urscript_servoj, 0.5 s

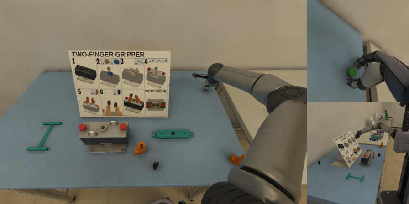R joints 122 63 31 72 -103 -47 68, 549 -507 19, 0 1 -100, 65 -76 0, 35, tips 12 16 105, 20 63 105, 5 64 106, -8 34 55. Torso joints 719. Base. Head -20 49. Camera 124 -30 539, 62 -22 -75, -34 -94 0
servoj([2.1345, 1.0925, 0.5436, 1.2597, -1.7893, -0.8170, 1.1834])
rq_move(144)
set_thumb([0.012, 0.016, 0.105])
set_index([0.020, 0.063, 0.105])
set_middle([0.005, 0.064, 0.106])
set_ring([-0.008, 0.034, 0.055])
set_torso([0.719])
set_base([0.000, 0.000, 0.0000])
set_head([-0.3501, 0.8504])

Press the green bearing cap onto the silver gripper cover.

servoj([2.1225, 1.0884, 0.5408, 1.2577, -1.7919, -0.8053, 1.1943])
rq_move(180)
set_thumb([0.012, 0.021, 0.105])
set_index([0.020, 0.058, 0.105])
set_middle([0.005, 0.058, 0.106])
set_base([0.000, 0.000, 0.0001])
